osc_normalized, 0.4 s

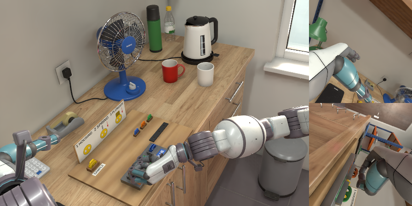R 764 -69 71, 96 -9 -25, 10 99 3, 0, tips 24 47 133, 28 65 136, 9 55 81. L 814 241 456, 31 -87 -37, -94 -34 1, 119, tips 21 13 152, 30 -130 154, 6 -130 154. Camera 357 549 873, 35 -72 -60, -92 -38 -8

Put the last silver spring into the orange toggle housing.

[-0.001, 0.003, -0.022, 0.000, 0.000, 0.000, 1.00, 0.000, 0.000, 0.000, 0.000, 0.000, 0.000, 0.000, 0.000, 0.000, 0.000, 0.000, 0.000, 0.000, 0.000, 0.000, -1.00, 0.000, 0.000, 0.000, 0.000, 0.000, 0.000, 0.000, 0.000, 0.000]
